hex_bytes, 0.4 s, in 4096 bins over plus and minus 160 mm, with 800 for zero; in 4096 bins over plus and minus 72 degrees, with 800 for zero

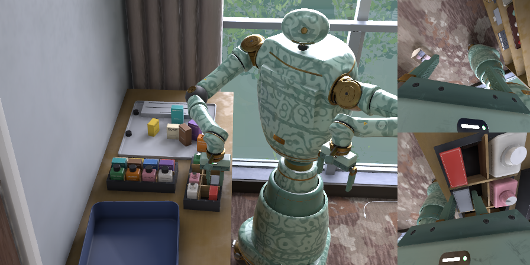R 60 1290 1529, 0 100 0, -99 0 11, 37. L 456 1135 1360, 0 100 0, -65 0 76, 110. Base. Camera 1352, 0 57 82, 100 0 0

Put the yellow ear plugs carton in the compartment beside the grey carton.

7C3826608800800800A99800800800800800800000800800800
